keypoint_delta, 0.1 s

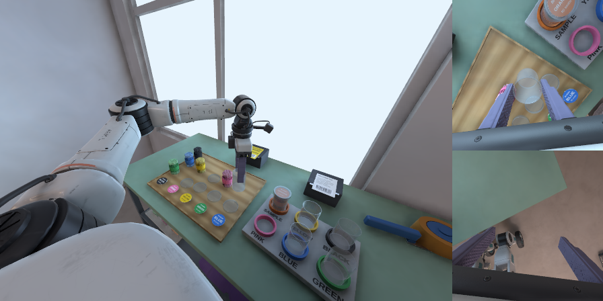R 462 231 -206, 0 100 0, 31 0 -95, 128. L 52 379 453, 0 100 0, 5 0 -100, 53. Base. Camera 503, 0 52 86, 100 0 0

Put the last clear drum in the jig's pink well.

R500500500 L513455476500500504500500496 B500500500
